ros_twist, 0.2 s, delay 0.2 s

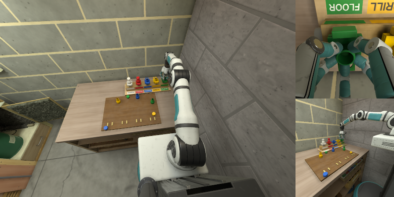R 792 -105 136, 0 1 -100, 81 59 1, 25, tips 0 -19 146, 20 -5 146, 13 17 146, -12 17 146, -18 -6 146. Base. Head -7 54. Camera 16 178 876, 58 -7 -81, -12 -99 0

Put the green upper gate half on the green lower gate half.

twist: {linear: {x: -0.003, y: 0.000, z: -0.048}, angular: {x: 0.00, y: 0.00, z: 0.00}}
gripper: {position: 0.010}
thumb: {thumb_x: 0.000, thumb_y: 0.000, thumb_z: 0.000}
index: {index_x: 0.000, index_y: 0.000, index_z: 0.000}
middle: {middle_x: 0.000, middle_y: 0.000, middle_z: 0.000}
ring: {ring_x: 0.000, ring_y: 0.000, ring_z: 0.000}
little: {little_x: 0.000, little_y: 0.000, little_z: 0.000}
cmd_vel: {linear: {x: 0.000, y: 0.000}, angular: {z: 0.00}}
head: {pan: 0.00, tilt: 0.00}
